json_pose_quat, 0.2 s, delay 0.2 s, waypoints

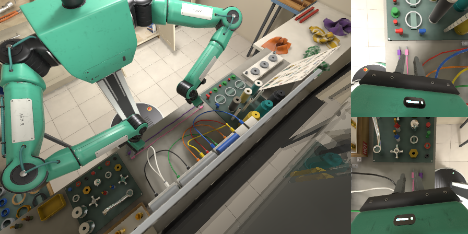R 449 -161 116, 8 -49 -87, -99 -17 0, 24. L 447 325 114, 11 49 -87, 98 -20 1, 24. Base. Camera 756 -107 923, -35 28 -89, 63 78 0
{"right": {"position": [0.449, -0.161, 0.116], "rotation": [0.167, 0.740, -0.621, 0.196], "gripper": 0.024}, "left": {"position": [0.447, 0.325, 0.114], "rotation": [0.160, -0.749, -0.610, -0.202], "gripper": 0.024}, "base": [0.000, 0.000, 0.000]}

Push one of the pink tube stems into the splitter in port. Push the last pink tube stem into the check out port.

{"right": {"position": [0.441, -0.160, 0.060], "rotation": [0.179, 0.699, -0.667, 0.186]}, "left": {"position": [0.447, 0.352, 0.059], "rotation": [0.177, -0.709, -0.655, -0.191]}}
